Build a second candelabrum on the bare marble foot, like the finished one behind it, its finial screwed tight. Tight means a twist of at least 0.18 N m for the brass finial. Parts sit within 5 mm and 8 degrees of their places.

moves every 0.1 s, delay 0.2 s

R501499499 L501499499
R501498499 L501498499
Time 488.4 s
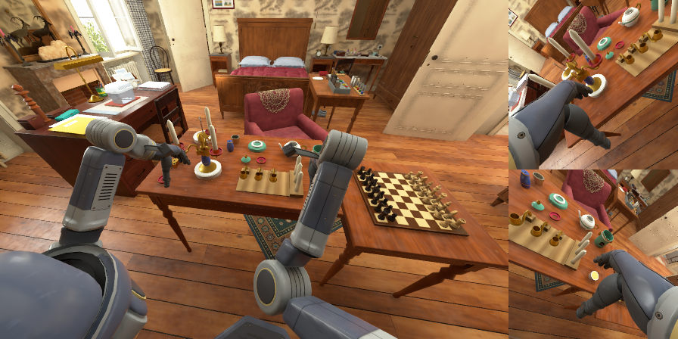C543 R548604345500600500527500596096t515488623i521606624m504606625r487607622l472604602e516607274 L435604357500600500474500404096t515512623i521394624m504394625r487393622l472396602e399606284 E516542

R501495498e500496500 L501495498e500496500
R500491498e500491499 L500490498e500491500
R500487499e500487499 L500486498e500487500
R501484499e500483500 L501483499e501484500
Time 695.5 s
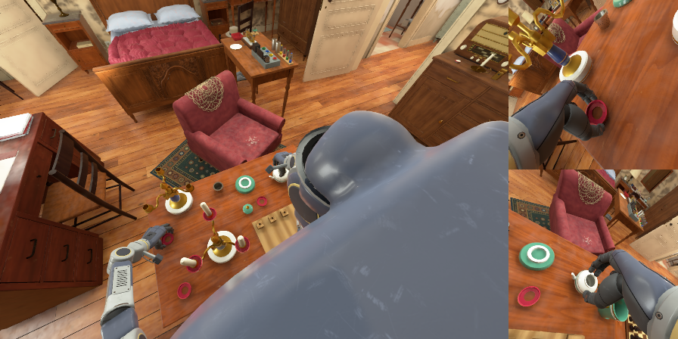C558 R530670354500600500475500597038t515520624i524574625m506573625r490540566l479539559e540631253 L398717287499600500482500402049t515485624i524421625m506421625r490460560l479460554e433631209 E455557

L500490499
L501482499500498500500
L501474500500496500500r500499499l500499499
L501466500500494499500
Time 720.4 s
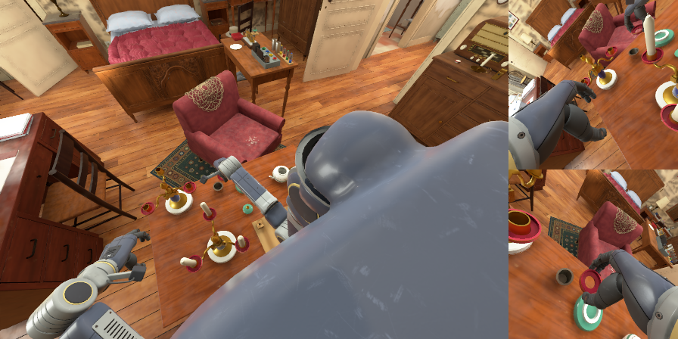C558 R457680354500600500446500584048t515517624i524579626m506581625r490543556l478542551e529635280 L413652265500600500525500403065t515494624i524413626m506413625r490460566l478461560e470633195 E455557

R450482503500489500500
R450482502500490501500
R451483500500490501500
R451483499501489501500
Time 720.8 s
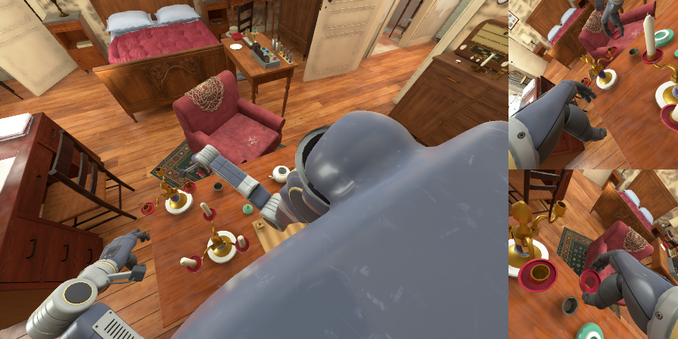C558 R435672356500600500433501574048t515517624i524579626m506581625r490543556l478542551e518632295 L413652265500600500525500403065t515494624i524413626m506413625r490460566l478461560e471633195 E455557

R450482498501489501500
R450482497500489500500t502517497i498491499
R451482497500490500500
R455482498500491501500
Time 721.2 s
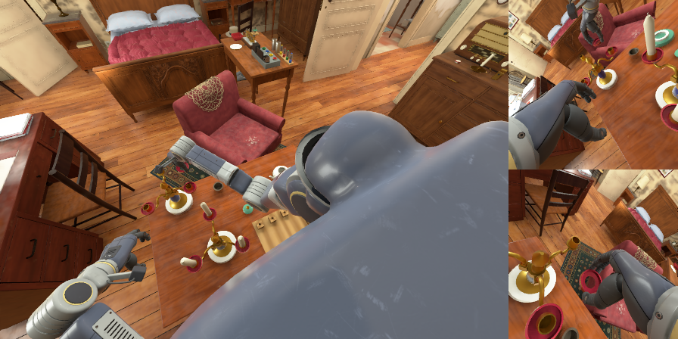C558 R412665355501600500421501562048t515517624i524579626m506581625r490543556l478542551e503623306 L413652265500600500525500403065t515494624i524413626m506413625r490460566l478461560e471633195 E455557

R461483498500491501500
R468485499500492501500
R475488500500494501500
R482491501500496501500
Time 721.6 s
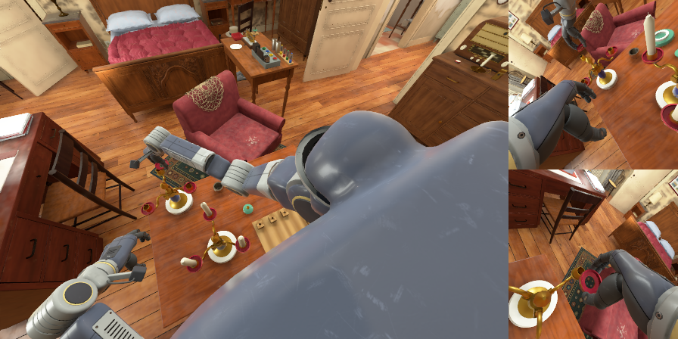C558 R394658355501600500413501550048t515517624i523579626m506581625r490543556l478542551e489611312 L413652265500600500525500403065t515494624i524413626m506413625r490460566l478461560e471633195 E455557

R488493501500497501500
R495496500
hold
hold
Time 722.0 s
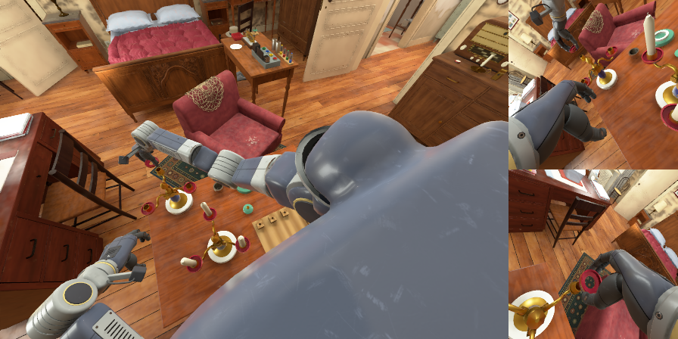C558 R388655355500600499411500546048t515517624i523579626m506581625r490543556l478542551e483605313 L413652265500600500525500403065t515494624i524413626m506413625r490460566l478461560e471633195 E455557

hold
hold
hold
R502499500
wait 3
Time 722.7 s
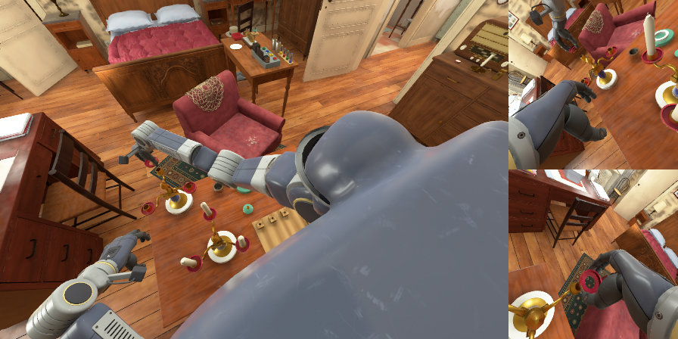C558 R388655356500600499411500546048t515517624i523579626m506581625r490543556l478542551e484606313 L413652265500600500525500403065t515494624i524413626m506413625r490460566l478461560e471633195 E455557

R501501499 L501502499
R501508499e499506502 L501508499e499509502
R501515499e499515502 L501516500e499518502
R502520500e499519501 L501521500e499521501
R501519500e499518501 L501520500e499520500
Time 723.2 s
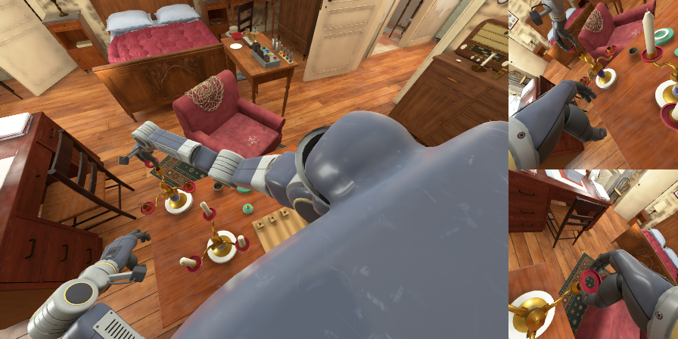C558 R388656355500600500411500546048t515517624i523579626m506581625r490543556l478542551e484605313 L413653265500600500525500403065t515494624i524413626m506413625r490460566l478461560e472633196 E455557

R501516499e499518501 L501516499e497520501
R501508499t500517497e499511501 L501508499e496514501
hold
hold
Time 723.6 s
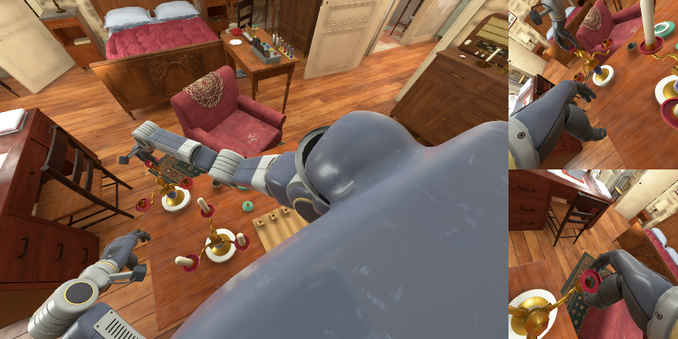C558 R388655355500600499411500546048t515517624i523579626m506581625r490543556l478542551e484605313 L413652265500600500525500403065t515494624i524413626m506413625r490460566l478461560e471633196 E455557

hold
hold
hold
R502500499
R503502498
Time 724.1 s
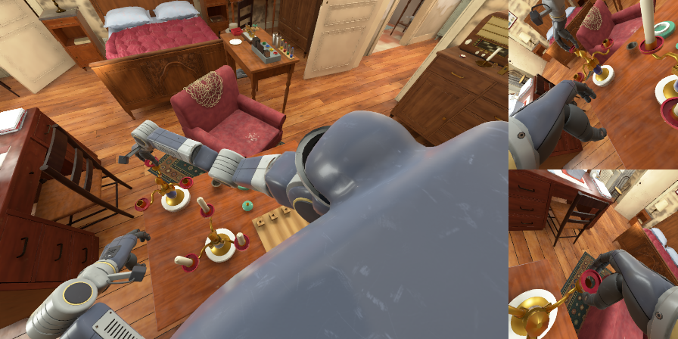C558 R388655356500600499411500546048t515517624i523579626m506581625r490543556l478542551e484605314 L413652265500600500525500403065t515494624i524413626m506413625r490460566l478461560e471633196 E455557

R503504497
R502505498
R501504499
R501504499
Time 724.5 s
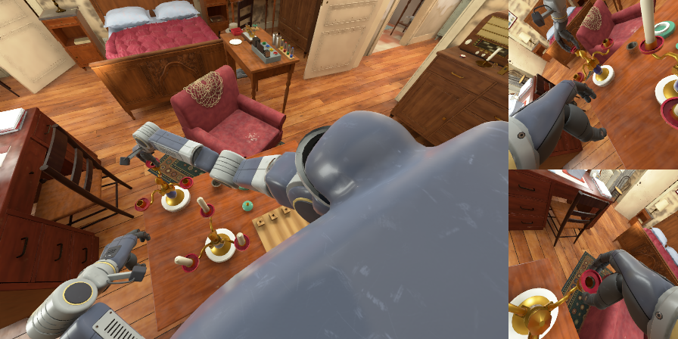C558 R389657355500600500411500546048t515517624i523579626m506581625r490543556l478542551e484606313 L413652265500600500525500403065t515494624i524413626m506413625r490460566l478461560e471633196 E455557

R501504499
R501504499
R501504499
R501504499
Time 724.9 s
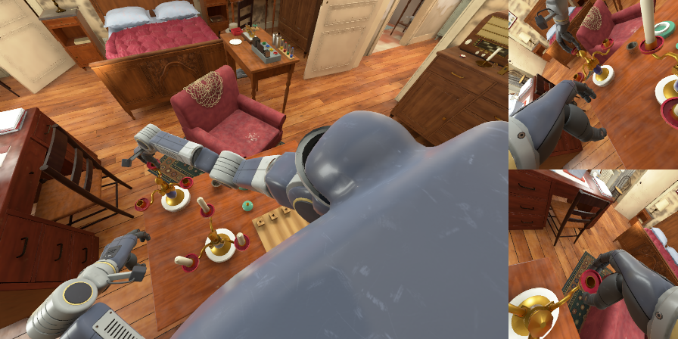C558 R389659355500600499411500546048t515517624i523579626m506581625r490543556l478542551e484606313 L413652265500600500525500403065t515494624i524413626m506413625r490460566l478461560e471633196 E455557

R502504499
R502504500
R501504500
R501503499
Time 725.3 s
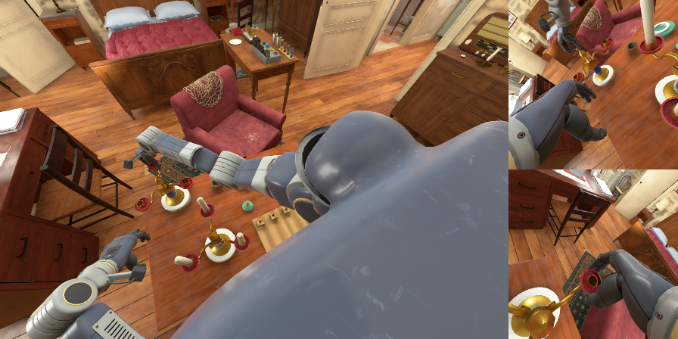C558 R389661355500600499411500546048t515517624i523579626m506581625r490543556l478542551e484607313 L413652265500600500525500403065t515494624i524413626m506413625r490460566l478461560e471633196 E455557

R501504499
R501504499
R501502499501500500500
hold
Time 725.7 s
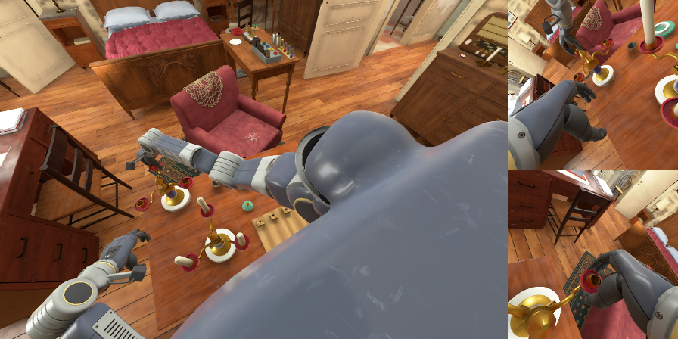C558 R389663355500600499411500546048t514517624i523579626m506581625r490543556l478542551e484606312 L413652265500600500525500403065t515494624i524413626m506413625r490460566l478461560e471633196 E455557

hold
Rt501510499i500495500m500495499
R501500499t500501500i500499500m500499500
Rt500499500i500501500m500501500
R502500499t500498500i500503500m500503500
Rt500497500i500504500m500504500
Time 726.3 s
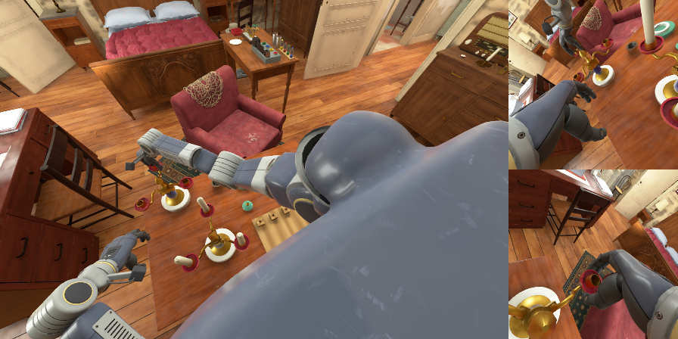C558 R389663355500600500411500546051t514515624i524580626m506582626r490543556l478542551e484606312 L413652265500600500525500403065t515494624i524413626m506413625r490460566l478461560e471633196 E455557

Rt500491500i500507500m500507500r500499502l500499501
R501498500500500500500t501492500i500504500m500504500r500498504l500499504
Rt501495500m500501500r500497505l500499503
R501496499r500499506l501499505 L501497499
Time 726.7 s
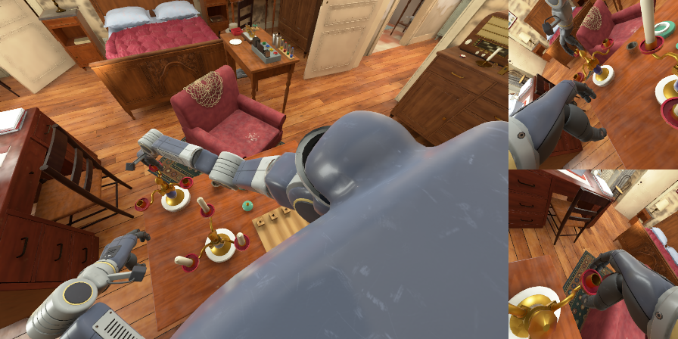C558 R389663355500600500411500546064t514508624i524587626m506588626r490542558l478541552e484606312 L413652265500600500525500403065t515494624i524413626m506413625r490460566l478461560e471633196 E455557

R501491499l500500503e498489500 L501491499e498491500
R501483499r500501504l500500503e498480500 L501483499e499482500
R501477499r500500502e498477500 L501478500e499479501
R502478498r500500502e499478500 L501479499e498480501
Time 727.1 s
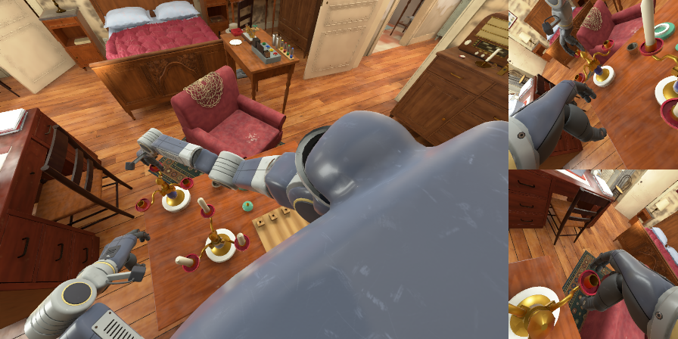C558 R389663355500600500411500546065t515507624i524587626m506587626r490541564l478540557e484606312 L413652265500600500525500403065t515494624i524413626m506413625r490460566l478461560e471633195 E455557

R502483499l501500501e498479500 L501483499e499482500
R501491500r500499501e498487500 L501491500e499489500
hold
R501499499l500499501
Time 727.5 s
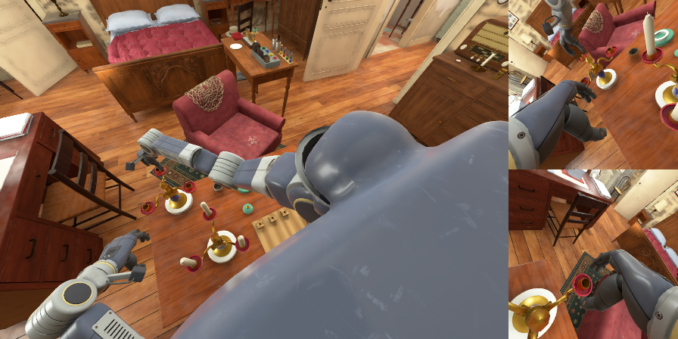C558 R389664355500600500411500546065t515507624i524587626m506587626r490541566l479540558e484606312 L413652265500600500525500403065t515494624i524413626m506413625r490460566l478461560e471633196 E455557

hold
hold
R507494500500502500500t500502500m500498500 L505503496
R514489501500505500500t500510500i500491500m500490500 L508508492
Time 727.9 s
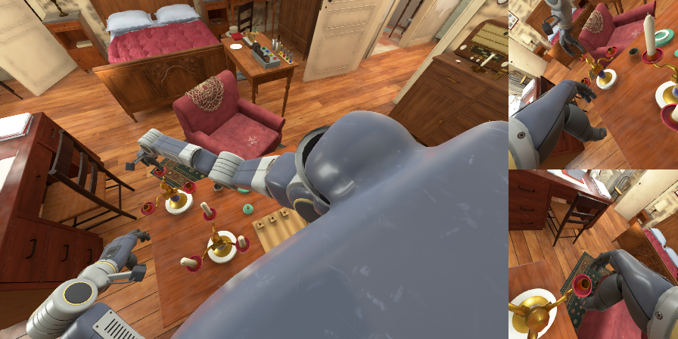C558 R389663355500600500411500546065t515507624i524587626m506587626r490540566l478539559e484606312 L413652265500600500525500403065t515494624i524413626m506413625r490460566l478461560e471633196 E455557

R523489503500507500500t500512500i500489500m500488500 L512512488
R532491504500509500500t500511500i500489500m500488500 L515516486
R540493504500511500500t500504500m500494500 L517519484
R546495503500512500500t500502500i500495500m500496500 L518521482
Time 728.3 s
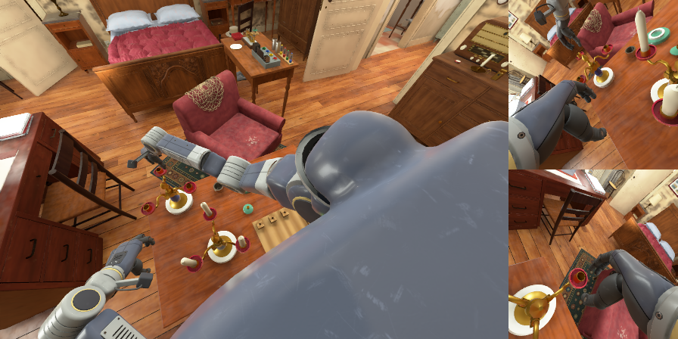C558 R398659356500600500417500555043t515518625i524576626m506575626r490540566l478539559e492614311 L418658261500600500525500403065t515494624i524413626m506413625r490460566l478461560e482630193 E455557

R550498503500513500500t500503500 L518521483
R552499503500514499500t500502499i500497499m500498499 L516519485
R552500502500515499500t500508499i499496499m500496499r500501498l501500499 L512514487
R551501501500514499500t500501500i500501500m501500500r500501500l501500500 L509510490
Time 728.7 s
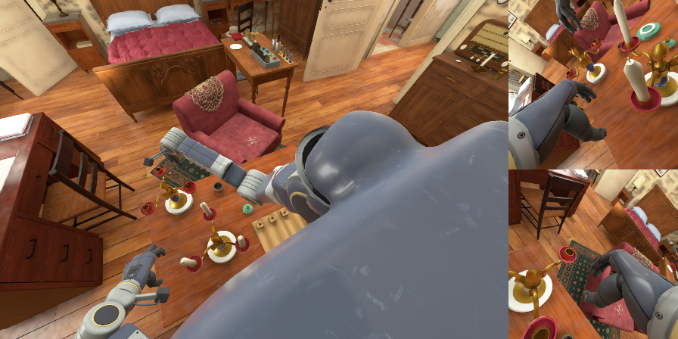C558 R419658358500600500429499571035t515521624i524571626m506571625r490540566l478539559e506625305 L425667254500600500525500403065t515494624i524413626m506413625r490460566l478461560e495623190 E455557

R551502500499514499500i500502500m500501500r500500501 L505506495
R552502499499514500500l500500501
R552503499500514500500m500501500
R552503498500514499500
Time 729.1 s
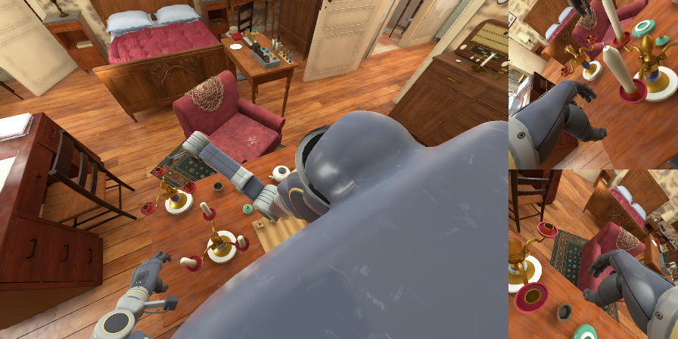C558 R442659358499600500447500585033t515523624i524571625m506571625r490540566l479539559e518632295 L427670251500600500525500403065t515494624i524413626m506413625r490460566l478461560e498621189 E455557

R551503497500514499500
R551503497500514499500
R551503496500514499500
R551504495500515500500
